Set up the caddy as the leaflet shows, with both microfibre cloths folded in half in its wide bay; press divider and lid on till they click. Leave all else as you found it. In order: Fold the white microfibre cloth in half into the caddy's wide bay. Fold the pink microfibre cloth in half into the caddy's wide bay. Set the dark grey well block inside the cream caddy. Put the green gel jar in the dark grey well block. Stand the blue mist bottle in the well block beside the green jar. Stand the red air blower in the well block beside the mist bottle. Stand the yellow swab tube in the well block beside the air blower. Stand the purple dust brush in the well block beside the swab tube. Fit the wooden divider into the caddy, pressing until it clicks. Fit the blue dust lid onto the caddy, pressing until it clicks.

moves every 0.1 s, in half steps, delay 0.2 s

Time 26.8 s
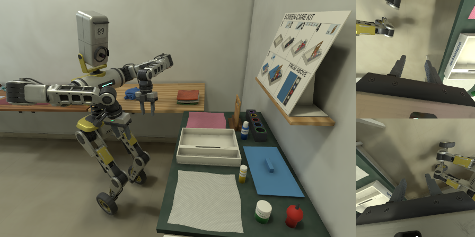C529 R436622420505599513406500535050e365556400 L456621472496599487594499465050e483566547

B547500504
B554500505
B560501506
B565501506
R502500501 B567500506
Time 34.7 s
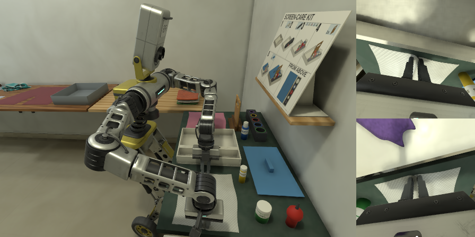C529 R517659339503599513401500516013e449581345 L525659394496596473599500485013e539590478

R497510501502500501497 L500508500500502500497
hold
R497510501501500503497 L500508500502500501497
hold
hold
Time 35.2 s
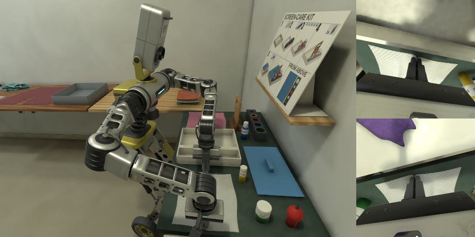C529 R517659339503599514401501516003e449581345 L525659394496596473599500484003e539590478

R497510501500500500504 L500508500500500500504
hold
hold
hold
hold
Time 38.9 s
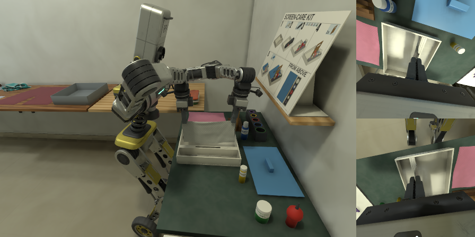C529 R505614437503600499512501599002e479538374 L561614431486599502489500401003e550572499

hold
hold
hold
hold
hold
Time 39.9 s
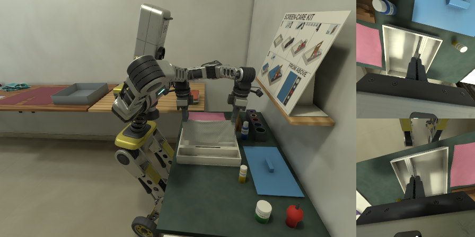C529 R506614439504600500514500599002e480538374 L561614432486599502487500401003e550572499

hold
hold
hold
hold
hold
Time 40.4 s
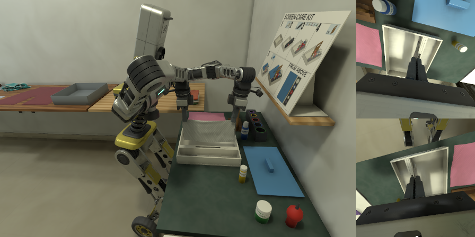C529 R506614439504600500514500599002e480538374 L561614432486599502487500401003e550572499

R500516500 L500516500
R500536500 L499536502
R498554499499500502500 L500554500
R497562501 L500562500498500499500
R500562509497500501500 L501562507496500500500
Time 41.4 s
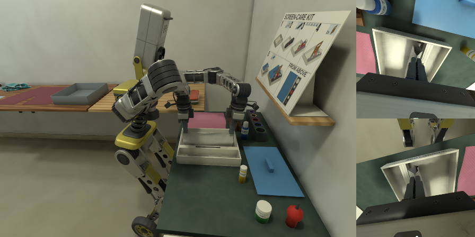C529 R506634443503600496513504599002e493543383 L561633435486599498487496401003e553583507

R507546545488500500500 L507548545490500501500
R506546547488500500500 L506546547488500500500
R506546547490500501500 L506546547488500500500e497520565
R505544544490500501500 L507544545490500501500
R504538537493500501500 L506538538492500502500
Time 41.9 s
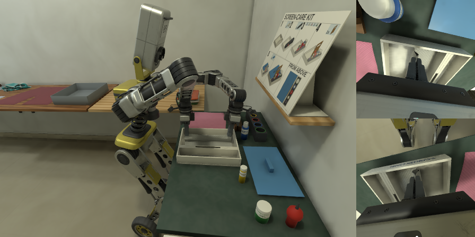C529 R508648457501599484513516598002e509549411 L563647449485598486487484402003e555592529

R504530530495500502500e519534536 L504530530495500502500
R503516515e513526514 L503516515
Re504508500
R498502499
hold
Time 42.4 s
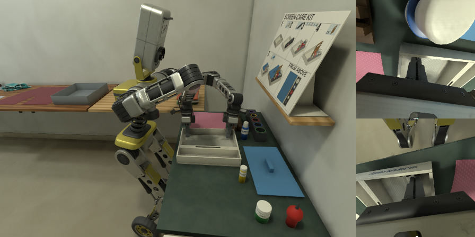C529 R509655464500598479513521597003e513556420 L564655457484597481487479403003e554595537

hold
hold
hold
hold
hold
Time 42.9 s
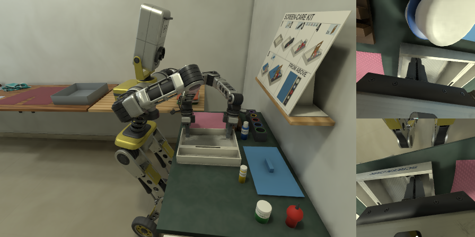C529 R509655464500598479513521597003e513556420 L564655457484597482487479403003e554595537

R500500500500500500513 L500500500500500500514
hold
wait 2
R500498500 L500498500
R500484500503500499500 L500486500
R500466500505500498500 L500468500504500500500
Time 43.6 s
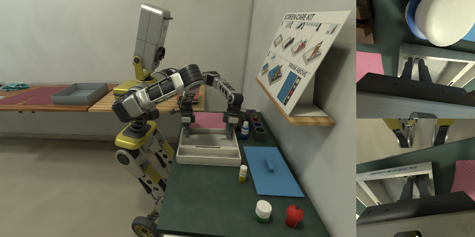C529 R509655464501598479513521597016e513556420 L564655457484597482487479403017e554595537

R500444500510500499500 L500442500510500499500
R501428498513498498500 L500426500513500498500
R500432500513494498500 L501432510513496498500
R499446502512490500500 L501446523513490498500
R502460505510482499500 L501460542512480500500
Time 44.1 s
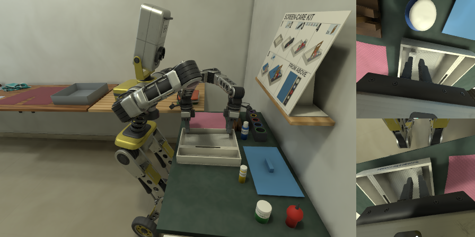C529 R509642464502599487512513598016e508548409 L564642457485598488488486402017e555587534

R502472505505472498500 L501472558509472500500
R503484506504466498500 L502484570504468500500
R505494507504464498500 L500494576502466501500
R509500508504464498500 L498500577502464501500
R511502509504464498500 L496502576503464502500
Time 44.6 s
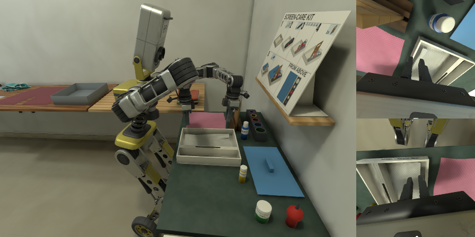C529 R509634465506600495489506599016e506547403 L564633472488599492511494401017e552583548

R513504510504464498500 L493504574503464502500
R515504511504464498500 L490504575503464502500
R517504510504464498500 L488504574502464501500
R519504511504464498500 L486504573502464501500
R523506513504464498500 L486506570503464502500
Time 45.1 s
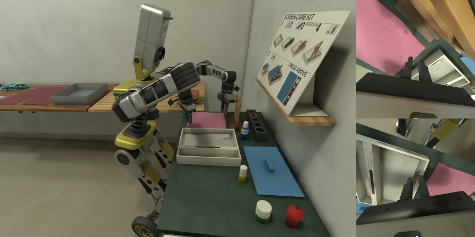C529 R512634468509600500459504591016e507550402 L563634490489599491541496409017e544584563

R524506514503466499500 L484506569502464504500
R526508515504466500500 L480510567501464503500
R527512518505464498500 L479512566502464501500
R529516519504464498500 L477516565502466501500
R529518521503464499500 L475518564501466503500
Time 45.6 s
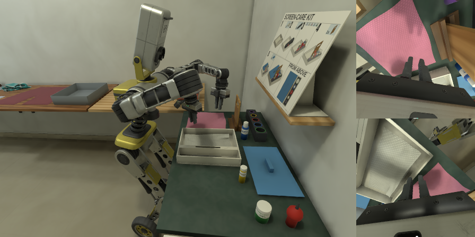C529 R519636472509599508429501570016e510557400 L558636511492599488572498430017e527585583

R531522522503464499500 L473522563501464503500
R533526523503462499500 L473526560502464501500
R535532527502462501500 L472532558502464501500
R534536529500464500500 L471536555500464500500
R532538529500468500500 L472538549500466500500
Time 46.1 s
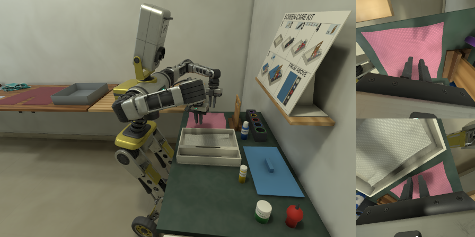C529 R528642478506599513409500542016e515567404 L551642528495599487591499458017e508586594

R528536527501472498500 L476536542500470500500e445502515
R521528519501478498500e508524523 L483528530500480500500
R514518512500486500500e505510516 L487518518500488500500e476502505
R508510507500494500500 L493510508500494500500
hold
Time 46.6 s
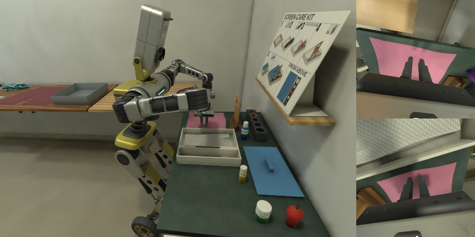C529 R535651484502599514401500517016e517574411 L545651539498599486598499483017e495585598

hold
L502500501
hold
L500500500
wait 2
R502510501500500500535 L500510500502498501534
R502520501 L500520500
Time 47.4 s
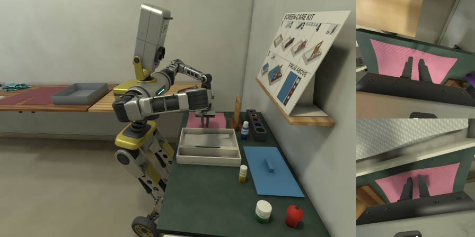C529 R536652485502599514401500515016e517575411 L544652540498599486599499484017e494585598

R501526503 L500528500
R501528503501500498500 L500530500
R500526500 L500526500
R500520500 L500518500
R500510500
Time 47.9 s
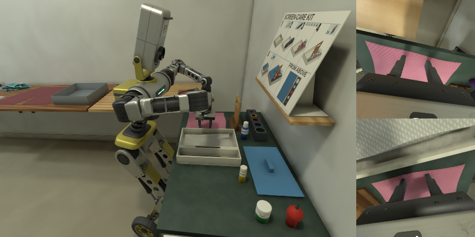C529 R536658485502599514401500515051e518579412 L544658540498599486599500485051e497585597

hold
L500508500
hold
R500508500500500500495 L499508502500500500495
hold
R501508498500500500495
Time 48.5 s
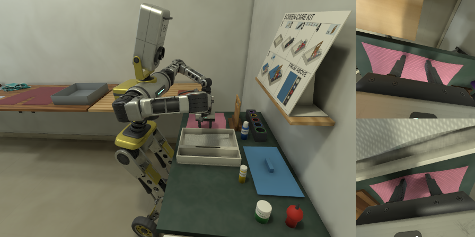C529 R536659485502599514401500515050e518579412 L544659540498599487599500485051e497585597

L502508501499500502495
R503508499498500499495
L502508501500500500495
R503508499500500500495
L499508502500500500495
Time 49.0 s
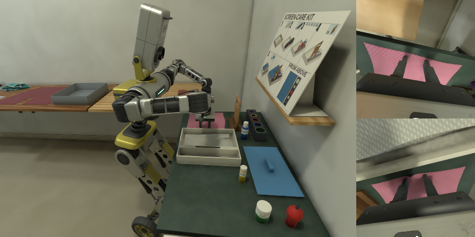C529 R536659485502599514401500515038e518579412 L544659540498599486599500485042e497585597

R503508499500500500495
L500508500499500502495
R503508499498500499495
L500508500500500500495
R501508498500500500495
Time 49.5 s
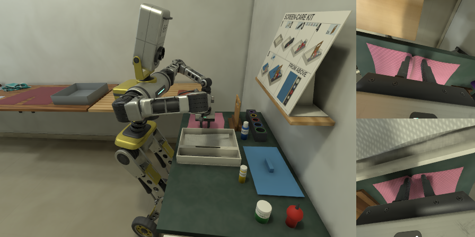C529 R536659486502599514401500515026e518579412 L544659540498599486599500485030e497585597

L499508502500500500495
R503508499500500500495
L500508500499500502495
R501508498500500500495
L502508501500500500495
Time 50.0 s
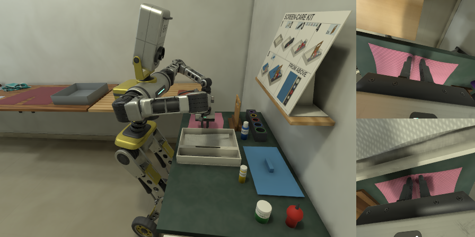C529 R536659486502599514401500515017e518579412 L544659540498599487599500485022e497585597

R501508498499500502496
L502508501500500500496
R501508498498500499497
L502508501500500500497
R501510498499500502497
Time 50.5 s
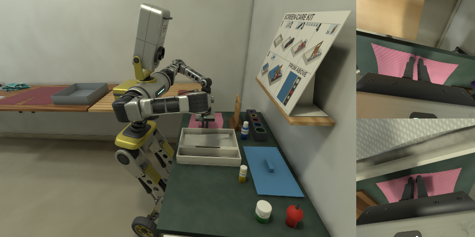C529 R536659486502599514401500515008e518579412 L544659540498599487599500485012e497585597

L503508502500500500497
hold
L506508501500500500497
hold
hold
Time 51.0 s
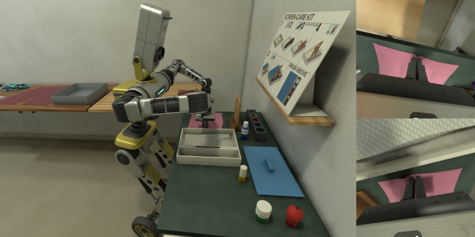C529 R536659485503599514401500515006e518579412 L543659540497599487599501485003e497585597

hold
hold
L506508501499500497504
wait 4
R500494500 L506492501
R498474499 L506472501
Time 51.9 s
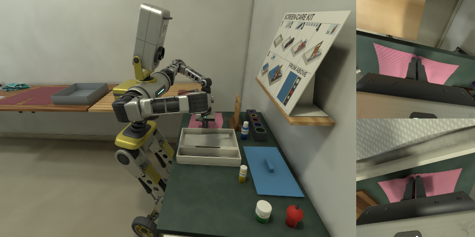C529 R536659485503599514401500515005e518579412 L544659540497599487599501485003e497585597

R498446499500500500497 L502440501
R498418499 L500416500
R498406499500502500500 L503408499502502501500
R494406499499506502504 L506408497501506503500
R485412498497516501500 L514410492499516502500
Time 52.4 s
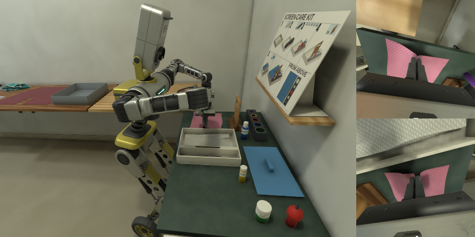C529 R536645485503599514401501515003e516570410 L545645540498599486599500485003e494585598

R476418498495524502500 L521416487500526500500
R471428495495530502500 L528426479500530500500
R469440494495534502500 L531436474500534500500
R468454491496536502500 L531452465500536500500
R467464486496536502500 L530466455500536500500
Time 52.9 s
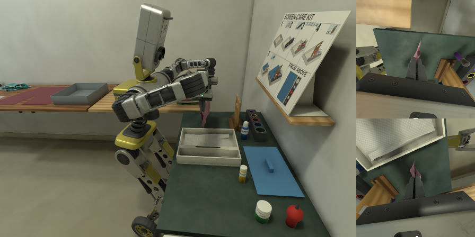C529 R531624485504599511405500532002e513559409 L549624537496599487595500469003e503585596

R469476482496536502500e478462490 L529476445502536501500
R469482482498536503500 L526482441500536500500e569484456
R470488480499536502500 L525490436500538500500
R471494479499536502500 L524494433500538500500
R472498480499536502500 L522498429500536500500
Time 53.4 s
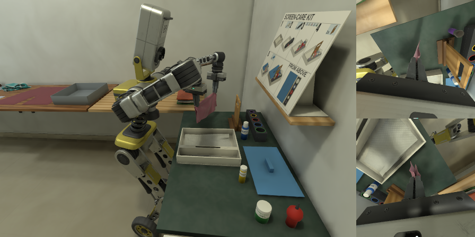C529 R522615481505600506421500562002e508548407 L557615525491599490579501439003e522582586

R474500481498538503500 L521500427498536499500
R477500480498538503500 L517502425498536499500
R480500482499536502500 L516502424500536500500
R481500485499536502500 L515500421500536500500
R481502485499536502500 L512500422498536499500e541490431
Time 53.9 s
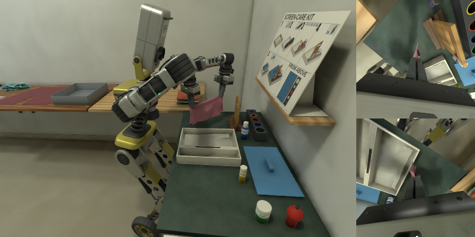C529 R514614475505600503450500587002e502542403 L563614503487599493550501414003e541579567

R486500485499536502500 L509500420498536499500e537488427
R487500486499536502500 L507500419500536500500e534488420
R489500487499536502500 L505502418500536500500e527488424
R493500489499536502500 L502500419498536499500e520478424
R494500490501536503500 L499500421498536499500e516480424
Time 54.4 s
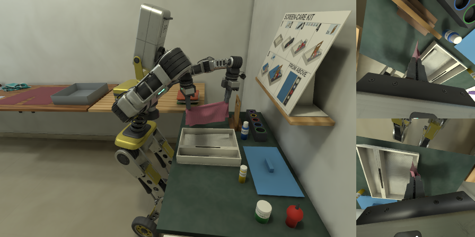C529 R510614471505600501482500598002e498537402 L565614481485599498518501402003e551576546

R497500489501532503500 L499500426498532499500e512490426
R499500490500524500500 L499500444499524497500
R498500495500516500500 L499500465501516498500
R498500499500508500500 L498500483500508500500
hold
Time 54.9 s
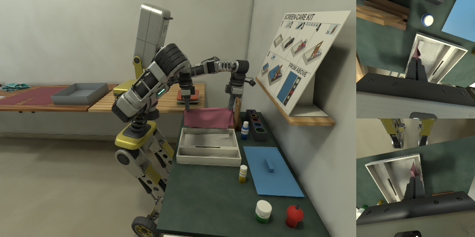C529 R510614468504600500509500600002e496535401 L565614463486599502491501400003e554573531

hold
hold
hold
hold
hold
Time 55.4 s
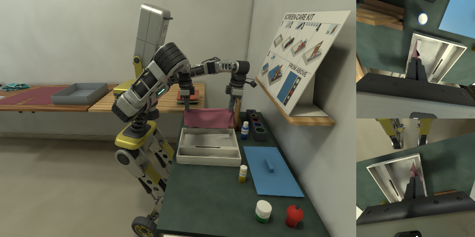C529 R509614468504600500513500599002e495534401 L565614461486599502488501401003e554573528

hold
hold
hold
hold
hold
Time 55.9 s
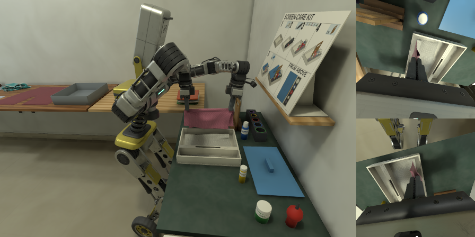C529 R509614468504600500513500599002e495534401 L565614461486599502488501401003e554573528

hold
hold
hold
hold
hold
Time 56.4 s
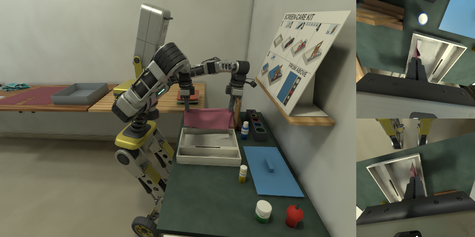C529 R509614468504600500513500599002e495534401 L565614461486599502488501401003e554573528

hold
hold
hold
hold
hold
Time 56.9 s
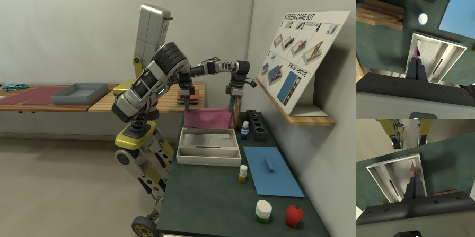C529 R509614468504600500513500599002e495534401 L565614461486599502488501401003e554573528

hold
R500518500 L500516500
R500536500 L500536500
R500552500499502502500 L500554500
R498560499 L498560499498502499500
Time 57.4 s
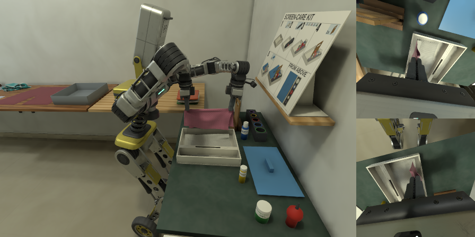C529 R509615468504600500513500599002e496535402 L565615461486599502488500401003e554574529

R498560492504500500500 L498560492501502498500
R496556482507500499500 L496554482505502498500
R495550468509500500500 L496550466508500498500
R493546459510500499500 L494546458510500499500
R493546455510500499500 L493546455510500499500
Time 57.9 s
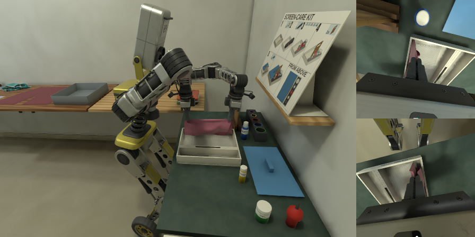C529 R509631466503600502513498599002e500539403 L564630459486599504487502401003e555581527

R494546453510500499500 L493546455511500497500
R494546453511502497500 L494546453511500497500
R492546454513502498500e490516457 L493544452510500499500
R492544454510500499500 L493546455510500499500
R493542455510500499500 L495544456511502497500
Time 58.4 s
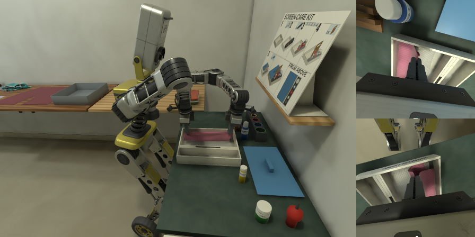C529 R508643454505599512513488598002e500544391 L563643447488598514487512402003e554586510

R494538462507500499500e493540448 L496538463
R495528472504500500500e494546450 L496526470504500498500
R497516485 L499516486
hold
R500502500500500500500
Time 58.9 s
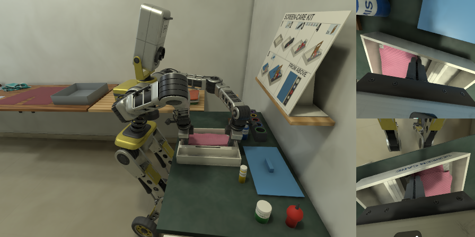C529 R506654444506598520513479597002e497553378 L561654437489597522487520403003e549591494

hold
hold
hold
R500500500500500500514 L501500498500500500514
hold
L500500500
